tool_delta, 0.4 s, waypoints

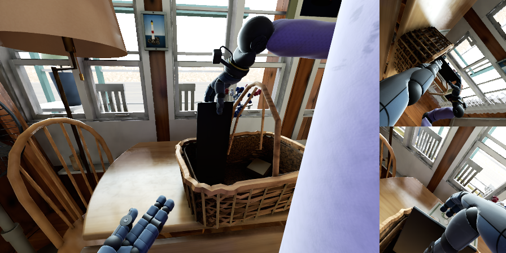R 79 83 414, -13 99 -3, -24 0 97, 72, tips 17 -4 106, 26 84 107, 7 84 107. L -81 159 120, 21 -85 48, -44 -52 -73, 26, tips 51 -88 63, 26 -130 85, 7 -130 85. Head -50 20. Camera 410, 0 34 94, 100 0 0

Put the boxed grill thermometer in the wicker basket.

R520500433t500500500i500501500m500500500 L500500500500500500499t500500500i500500500m500501500 E500499
